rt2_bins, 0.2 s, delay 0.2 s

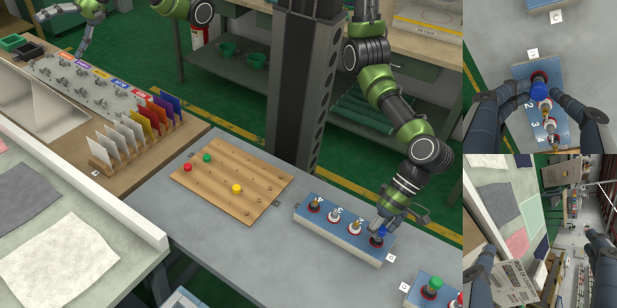R 649 -362 402, 87 -22 -44, 43 -11 90, 126, tips 0 -75 146, 12 74 147, -12 74 147. L 463 569 85, 0 0 -100, 95 -31 0, 27, tips 0 23 146, 12 -22 147, -12 -21 147. Base. Camera 1138 626 897, -56 -45 -69, -61 79 -1

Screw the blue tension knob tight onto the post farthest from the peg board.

0 128 128 128 128 128 128 0 128 128 128 128 128 128 128 128 128 128 128 128 128 128 128 206 128 126 128 128 130 128 128 130 128 128 128 128
